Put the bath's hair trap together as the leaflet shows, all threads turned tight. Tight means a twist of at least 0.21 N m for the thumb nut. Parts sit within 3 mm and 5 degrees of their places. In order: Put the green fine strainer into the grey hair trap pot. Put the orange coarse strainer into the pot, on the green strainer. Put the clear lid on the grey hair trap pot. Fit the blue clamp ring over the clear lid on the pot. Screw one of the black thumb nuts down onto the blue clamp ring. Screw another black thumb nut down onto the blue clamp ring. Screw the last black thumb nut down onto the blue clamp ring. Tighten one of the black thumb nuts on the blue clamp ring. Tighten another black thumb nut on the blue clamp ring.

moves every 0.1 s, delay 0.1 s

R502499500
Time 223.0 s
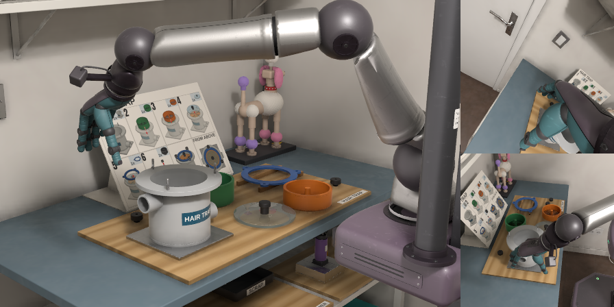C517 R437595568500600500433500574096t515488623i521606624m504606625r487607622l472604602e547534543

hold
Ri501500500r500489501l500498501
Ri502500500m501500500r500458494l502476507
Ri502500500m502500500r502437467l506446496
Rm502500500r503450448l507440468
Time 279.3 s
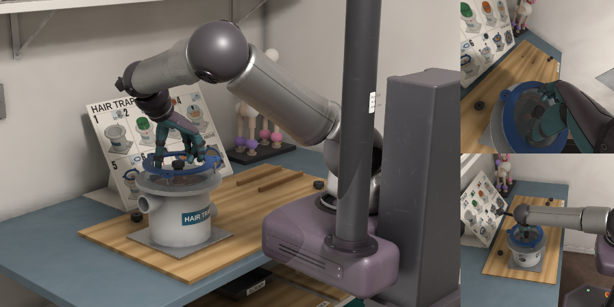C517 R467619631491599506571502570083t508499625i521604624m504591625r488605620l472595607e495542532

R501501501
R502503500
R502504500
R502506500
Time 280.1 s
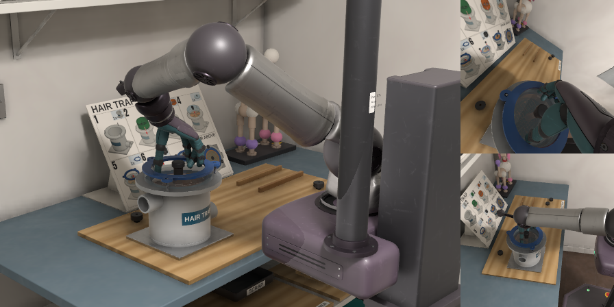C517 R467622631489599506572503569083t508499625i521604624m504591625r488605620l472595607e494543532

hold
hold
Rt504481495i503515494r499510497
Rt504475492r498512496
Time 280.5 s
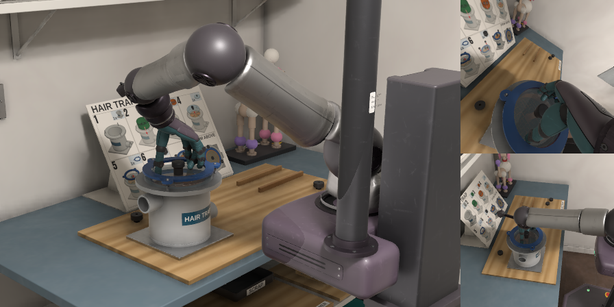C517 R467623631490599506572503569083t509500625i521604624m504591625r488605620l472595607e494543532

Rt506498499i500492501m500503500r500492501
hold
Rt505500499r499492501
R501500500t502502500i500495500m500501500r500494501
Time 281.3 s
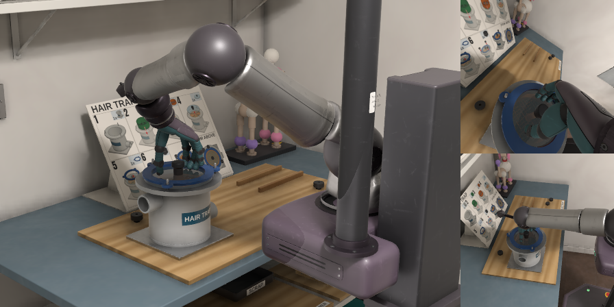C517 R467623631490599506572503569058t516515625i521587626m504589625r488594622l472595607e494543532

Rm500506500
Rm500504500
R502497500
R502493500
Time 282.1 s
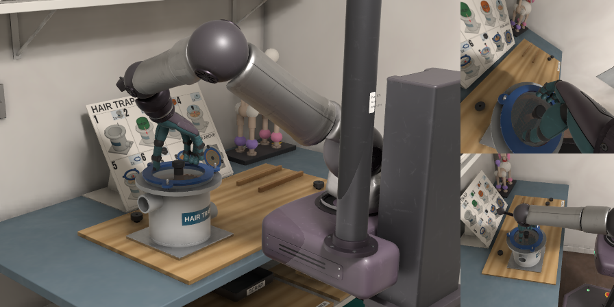C517 R467618631489599506572503569078t515500625i521593625m504594625r488594622l472595607e495541532

hold
R502494500
hold
hold
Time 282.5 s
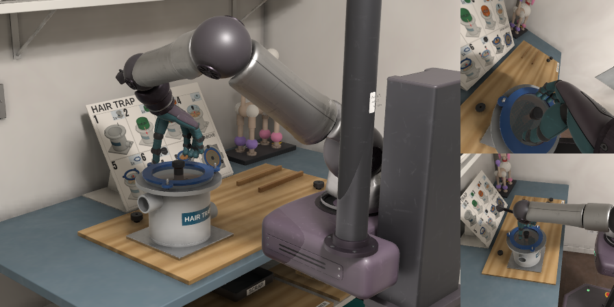C517 R467615631490599506572503569078t515500625i521593625m504593625r488594622l472595607e496540532

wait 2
Rt500499499i500502500m500501500r500499500
Rt500495500i501506501m500504501r500487499l501494502
Rt500491499i502507500m501508500r501458482l503469502
Rt501490499i502506500m502510500r502449458l507447484
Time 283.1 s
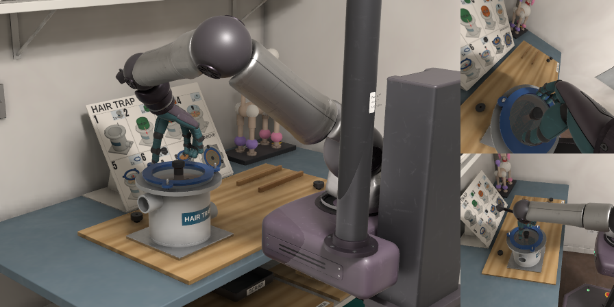C517 R467615631489599506572503569088t515495624i522599626m504598626r488574618l473584610e496540532

Rt501493498i502507498m502509499r502466451l506454459
Rt500496499m501505500r502488467l503479455
Rr501499488l500498471
Rl500500491
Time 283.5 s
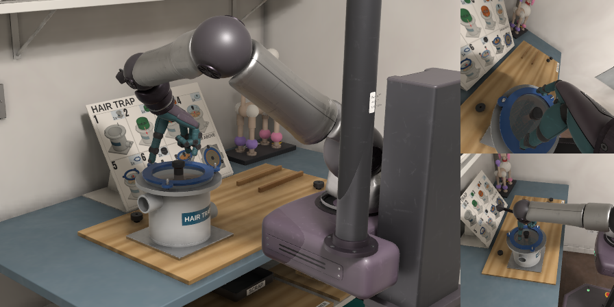C517 R467615631489599506572503569096t515488623i523602626m506606625r490540570l478539564e496540532

Rr500501496l501500496
Rt500509502i500498500m500495500
R501494500500499500500t500517502i500491500m500488500
R501488500500496500500t500515501m500489500l500500499e505497497
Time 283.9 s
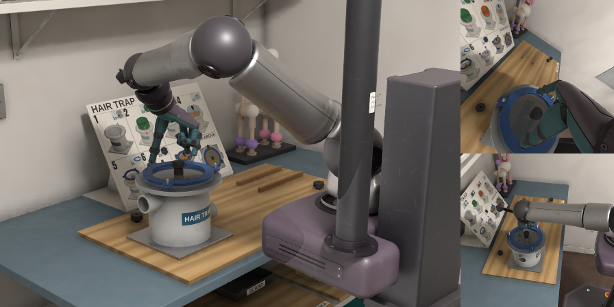C517 R467615631490599506572503570088t515496625i523597627m506600626r490540567l479539560e496540532

R500481501500487500500t500510500i500495499m500489500
R498477503500476500500t500509499i500493499m500488500
R494479508500463499500t500511500i500490500m500488500
R489484513500452498500t500512500i500490500m500488500
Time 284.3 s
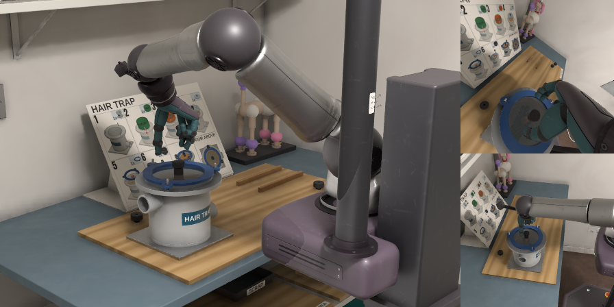C517 R466609632489599503556503583060t515510624i523586626m506585626r490540566l479539560e502534532

R485491517500444498500t500504500i500489500m500495500
R481496519500441498500t500502500i500496500m500495500
R480498519501442499500t500502500i500495500m500496500
R480499518501445499500t501507499i500497499m500495499r500500499
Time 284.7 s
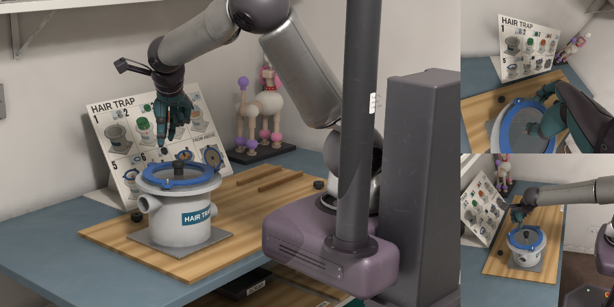C517 R460607637492600496497504600046t515516625i523578626m506577626r490540566l479539560e515520545

R481498517502448500500t500502500m500498500r499500500
R483497516502452500500e529482561
R484496516502455500500
R485497515502456500500
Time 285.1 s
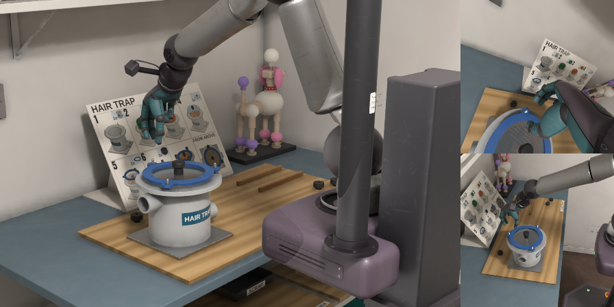C517 R454607642496600494445503584041t515519625i523575625m506575626r489540566l479539559e524513565

R484498515502455501500r501500500
R484498516502454501500
R483503516502450502500
R483511516501447502500
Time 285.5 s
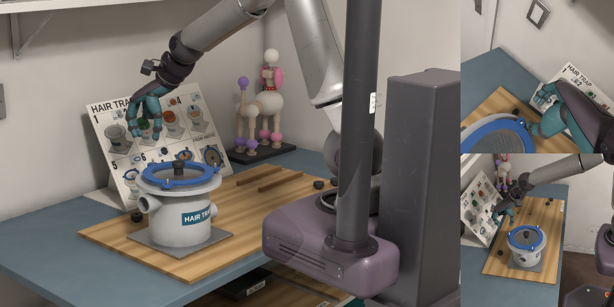C517 R449607647500600496412502547042t515518625i523575625m506575626r490540566l479539559e528514582

R485527514501445502500
R488542511501446502500e483536567
R492555508501448502500
R494563506500450502500
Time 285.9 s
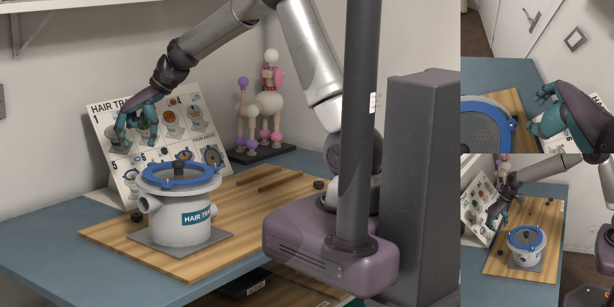C517 R444618651502600498401502490042t515518625i523575625m506575626r491540566l479539559e524523603

R495567505501451502500
R496568505501452502500
R496566504501456502500
R497560503500461502500
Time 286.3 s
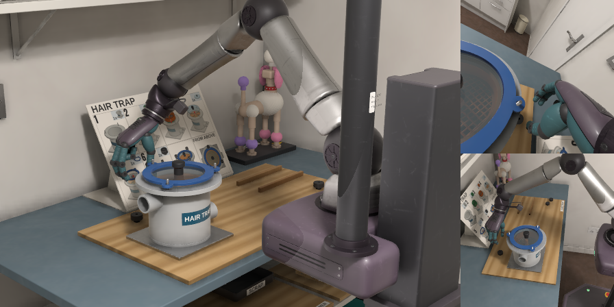C517 R442640653501600500419501441042t515518625i523575625m506575626r491540566l479539559e516542620

R498548502500471502500
R499534501500481501500
R500519500
hold
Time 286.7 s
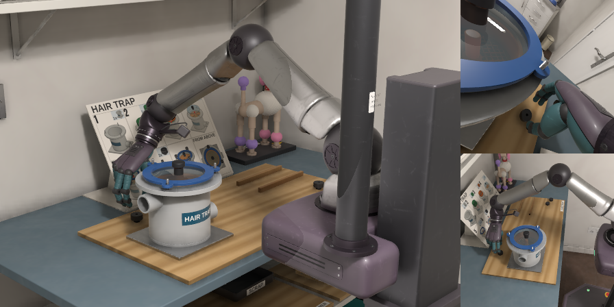C517 R441653654500600500438500422042t515518625i523575625m506575626r491540566l479539559e511555627

hold
hold
hold
R502504500
R502509501
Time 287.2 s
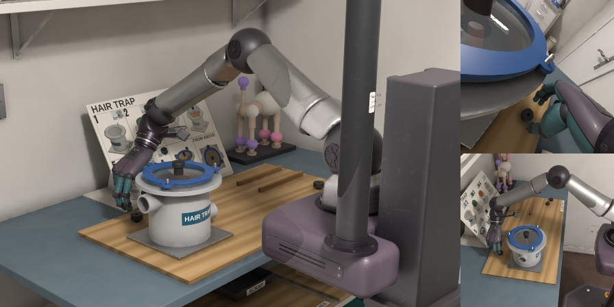C517 R441654654500600500438500421042t515518625i523575625m506575626r491540566l479539559e511556627

R502517501e494512502
R501520501
R501519500
R501513500
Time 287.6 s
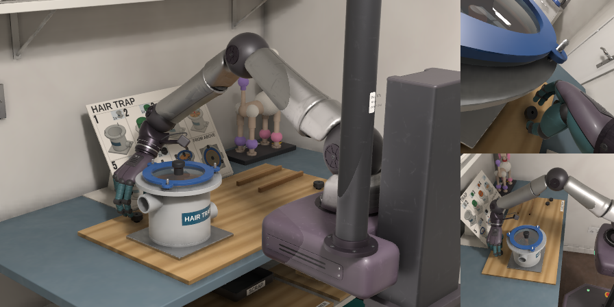C517 R441660654500600500438500421042t515518625i523575625m506575626r491540566l479539559e509560628

R501507500
hold
hold
hold
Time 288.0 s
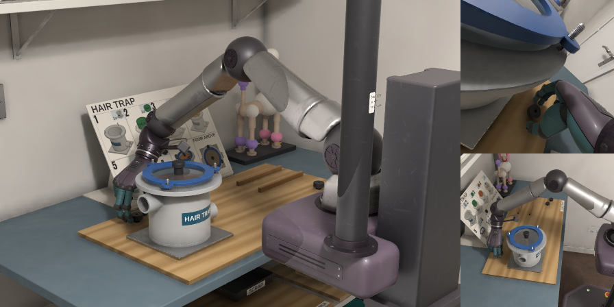C517 R441662654500600500438500421042t515518625i523575625m506575626r491540566l479539559e509561628

hold
Rt500505500i500497501m500495500
hold
Rt500506500i500496501m500494500
Rt500505500i500494500m500495500
Rt500505500i500493500m500495500
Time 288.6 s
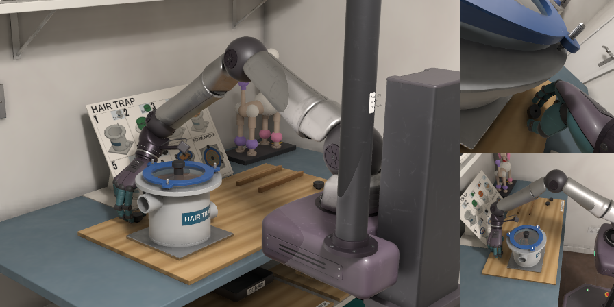C517 R441662654500600500438500421031t515524625i523571626m506569626r491540566l479539559e509561628

Rt500505500i500493500m500494500
Rt500505500i500493500m500494500
Rt500502499i500497499m500499499
Rt501507498i500496498m500499498r500500499
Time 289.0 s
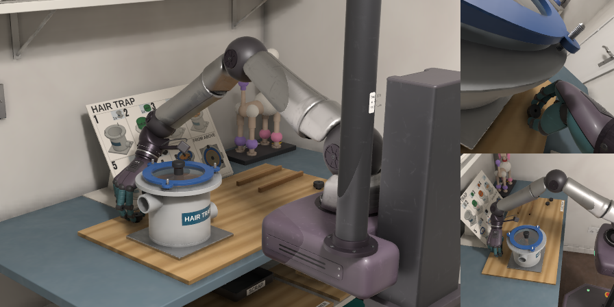C517 R441661654500600500438500421023t515526625i524565626m506564626r491540566l479539559e509561628

Rt501512497i499495498m500497498r500500497l500500498
Rt501514496i499493498m500495498
Rt501513497r500500497l501500497
R501497499r500500497
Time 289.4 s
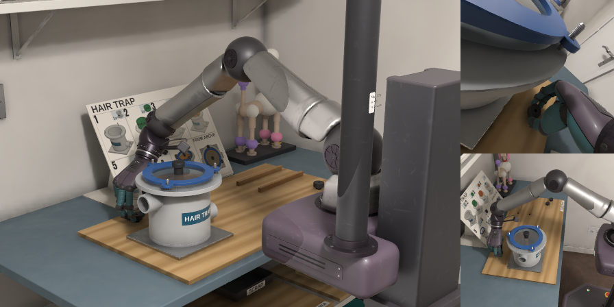C517 R441662654500600500438500421022t515528624i524565626m506564625r491540564l479539558e509561628

R501492499l501501497
R502482499500499500500r499500497
R503470499500498500500
R504458498500496500500r500500497l500500498
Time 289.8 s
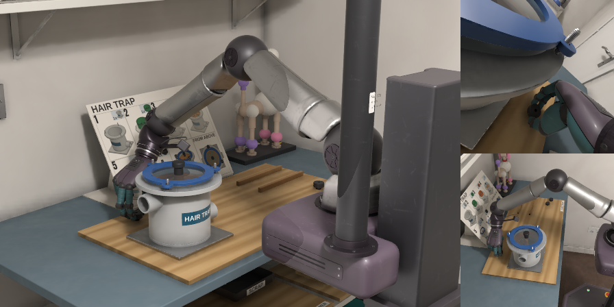C517 R442659654500600500439500421022t515528624i524565626m506564625r490540560l479540554e510558627

R505447497500494500500
R505440496500492500500r500501498l500500498
R506436495500491500500
R506435495500490500500
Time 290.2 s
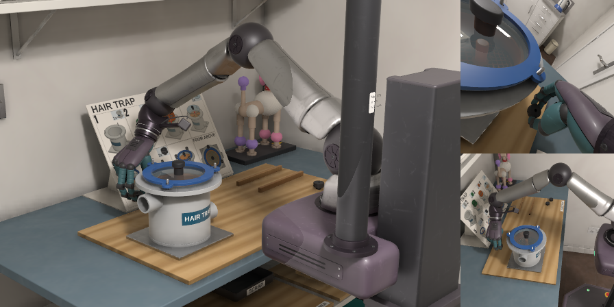C517 R443643653500600500444500417022t515528624i524565626m506564625r490541558l479540552e513549624

R507434495500490500500r500501499l500501499
R509437494500490500500
R511441492500490500500e506479486
R517452487500490500500i499492498r499501499l500501499
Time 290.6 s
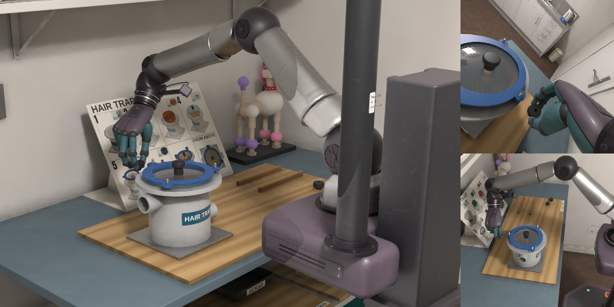C517 R445622652499600500453500412022t515528624i524565626m506564625r490542557l478541551e516542620

R523467481500491499500
R526483479500493499500
R523494482500495499500
R516500488
